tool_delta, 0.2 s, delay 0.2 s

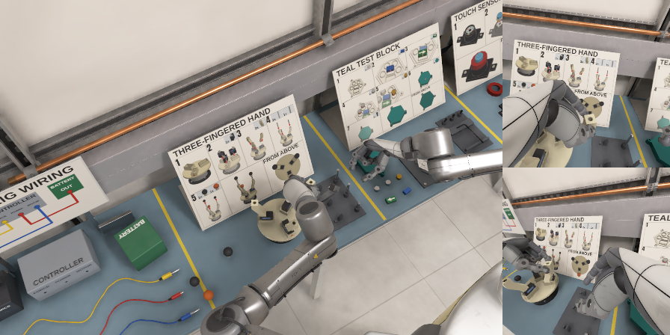R 253 1211 715, -53 76 -38, -58 0 81, 17, tips 15 27 134, 16 74 135, 7 47 80, -11 44 71. L 109 1221 680, 41 77 49, 77 0 -64, 4, tips 16 -37 133, 17 -66 135, 8 -48 68, -12 -46 60. Camera 1407, -4 85 52, 100 5 0

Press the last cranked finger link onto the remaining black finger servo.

R500500500500500500499t500500500i500500500m500500500r500500500 L488454483511501487496t505459478i509544474m500500500r500500500
